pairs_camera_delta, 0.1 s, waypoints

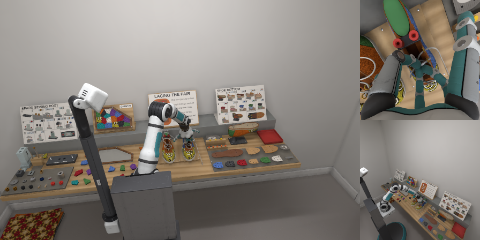R 62 154 1813, 16 61 78, 32 71 -62, 1, tips 0 -10 133, 102 -33 138, 7 9 133, -4 3 135, -101 -33 138. Base. Camera 1203, -5 -85 -53

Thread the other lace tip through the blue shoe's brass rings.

position x=+1 y=+0 z=+1 rotation rx=+0.3 ry=+1.6 rz=-0.1 grip=-1 thumb thumb_x=+0 thumb_y=+3 thumb_z=-3 index index_x=-1 index_y=+0 index_z=+0 middle middle_x=-3 middle_y=-3 middle_z=-3 ring ring_x=+2 ring_y=-1 ring_z=-3 little little_x=+0 little_y=+0 little_z=+0 | base forward=+0 left=+0 turn_left=+0.0
